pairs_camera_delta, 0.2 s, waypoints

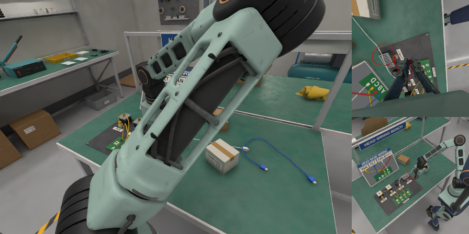R -63 73 697, 3 73 69, -54 59 -60, 11. Base. Camera 1408, -8 -82 -56

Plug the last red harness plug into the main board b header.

position x=-58 y=-14 z=+23 rotation rx=+4.7 ry=-7.3 rz=+7.4 grip=-11 | base forward=+0 left=+0 turn_left=+0.0
